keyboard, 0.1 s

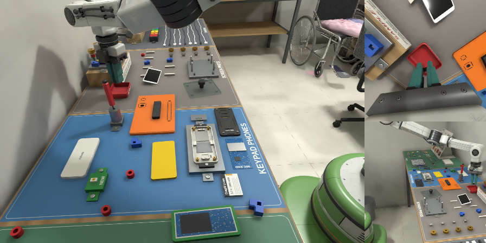R -249 347 722, 0 100 0, 89 0 -46, 14. Base. Camera 1208, -3 61 79, 100 4 0

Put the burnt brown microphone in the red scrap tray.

> f9 x6
